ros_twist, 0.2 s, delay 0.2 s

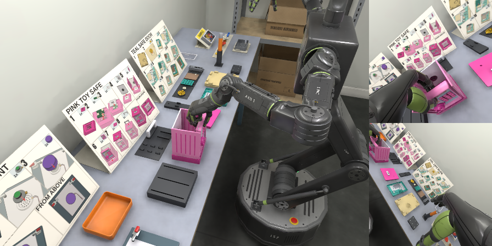R 300 -305 384, 1 0 -100, 92 39 1, 96, tips 15 -12 123, 21 106 124, 4 106 125, -13 107 122, -28 104 102. L 418 369 154, 0 0 -100, -100 -7 0, 18, tips 16 -31 125, 24 -63 125, 7 -63 126, -10 -42 58, -21 -41 53. Base. Camera 187 1210 880, 25 -73 -64, -95 -32 -1

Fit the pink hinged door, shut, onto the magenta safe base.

right_twist: {linear: {x: 0.000, y: 0.000, z: 0.000}, angular: {x: 0.00, y: 0.00, z: 0.00}}
right_gripper: {position: 0.096}
right_thumb: {thumb_x: 0.000, thumb_y: 0.000, thumb_z: 0.000}
right_index: {index_x: 0.000, index_y: 0.000, index_z: 0.000}
right_middle: {middle_x: 0.000, middle_y: 0.000, middle_z: 0.000}
right_ring: {ring_x: 0.000, ring_y: 0.000, ring_z: 0.000}
right_little: {little_x: 0.000, little_y: 0.000, little_z: 0.000}
left_twist: {linear: {x: -0.002, y: 0.000, z: -0.005}, angular: {x: 0.00, y: 0.00, z: 0.00}}
left_gripper: {position: 0.003}
left_thumb: {thumb_x: 0.000, thumb_y: 0.000, thumb_z: 0.000}
left_index: {index_x: 0.000, index_y: 0.000, index_z: 0.000}
left_middle: {middle_x: -0.004, middle_y: 0.004, middle_z: -0.005}
left_ring: {ring_x: 0.000, ring_y: 0.000, ring_z: 0.000}
left_little: {little_x: 0.000, little_y: 0.000, little_z: 0.000}
cmd_vel: {linear: {x: 0.000, y: 0.000}, angular: {z: 0.00}}
